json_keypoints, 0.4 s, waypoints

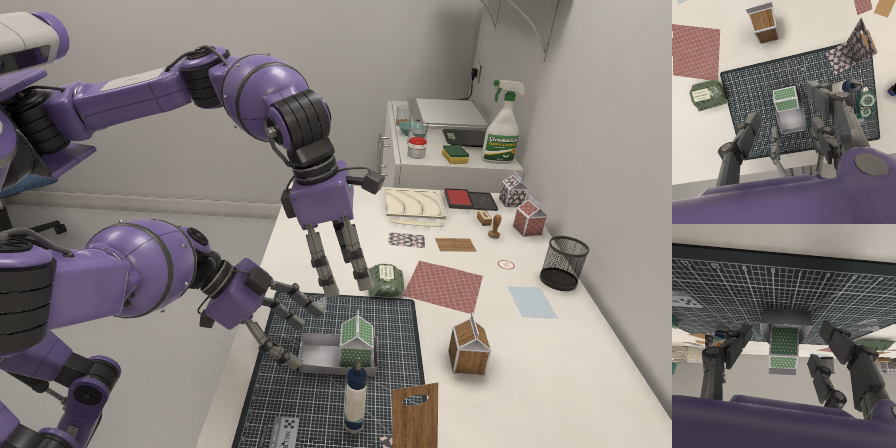R 676 -71 55, 74 1 -67, 9 99 12, 90. L 755 -67 208, 30 0 -95, 1 -100 0, 74. Camera 763 -694 638, -4 87 -49, 100 6 3
{"right": {"points": [587.1, -73.2, 135.3, 671.6, -126.0, 48.7, 681.2, -16.9, 61.7]}, "left": {"points": [718.8, -67.7, 322.3, 755.6, -114.2, 208.0, 754.9, -20.4, 208.0]}}

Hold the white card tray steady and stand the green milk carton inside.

{"right": {"points": [538.9, -73.0, 185.1, 623.4, -126.0, 98.5, 633.0, -16.9, 111.4]}, "left": {"points": [718.5, -67.9, 322.0, 755.4, -114.4, 207.6, 754.7, -20.6, 207.7]}}
